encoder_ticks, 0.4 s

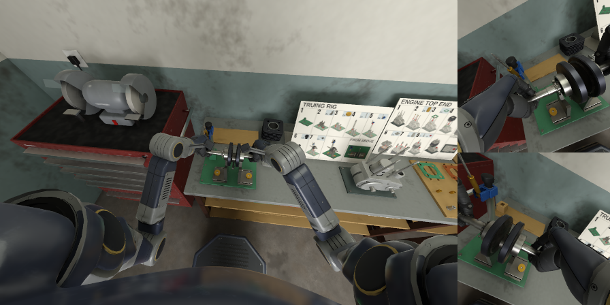R joints 37 24 -68 116 11 -86 45, 446 -48 203, -1 26 -96, 100 0 -1, 0, tips 16 44 122, 21 53 125, 4 43 122, -12 47 122, -27 49 109. L joints 41 12 -48 120 15 -88 20, 445 130 203, -1 -26 -97, -100 0 1, 0, tips 15 -48 121, 21 -55 125, 5 -50 123, -12 -49 122, -28 -51 109. Torso joints 661. Base. Camera 108 8 730, 56 6 -82, 11 -99 0
2467,2320,1274,3370,2171,1069,2564,0,16,44,122,21,53,125,4,43,122,-12,47,122,-27,49,109,2514,2185,1503,3410,2217,1045,2271,0,15,-48,121,21,-55,125,5,-50,123,-12,-49,122,-28,-51,109,661,0,0,2048

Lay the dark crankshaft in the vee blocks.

2488,2301,1262,3353,2162,1103,2544,0,20,71,108,18,27,111,5,39,120,-12,48,122,-27,49,109,2524,2165,1495,3390,2207,1079,2254,0,20,-76,104,20,-35,116,5,-44,120,-12,-49,122,-28,-51,109,661,0,0,2048
